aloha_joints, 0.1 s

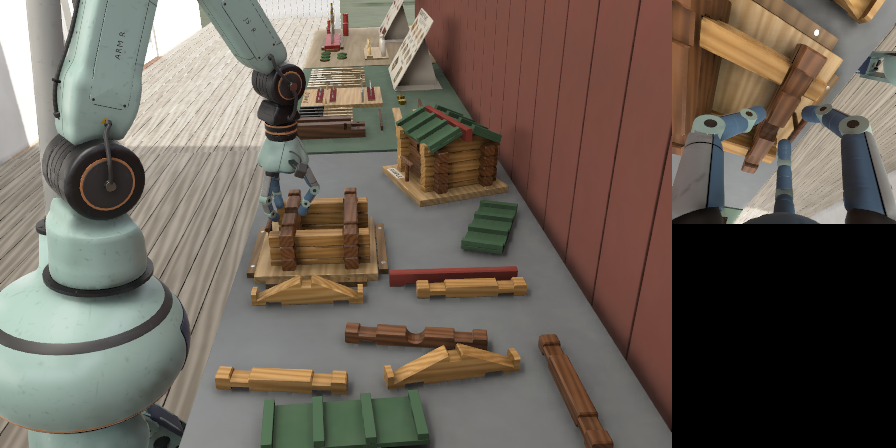R joints -16 7 134 2 31 -138, 300 106 114, -1 6 -100, -88 47 4, 47, tips 0 -32 146, 27 16 147, -27 16 147. Torso joints 264. Base. Camera -27 -947 604, 34 83 -43, 92 -40 -5
[-0.280, 0.116, 2.338, 0.040, 0.541, -2.412, 0.33, 0.000, -0.032, 0.146, 0.027, 0.016, 0.147, -0.027, 0.016, 0.147, 0.264, 0.000, 0.000, 0.000]

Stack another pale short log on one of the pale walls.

[-0.190, 0.060, 2.369, 0.047, 0.568, -2.349, 0.36, 0.000, -0.034, 0.146, 0.029, 0.017, 0.147, -0.029, 0.017, 0.147, 0.264, 0.000, 0.000, 0.000]
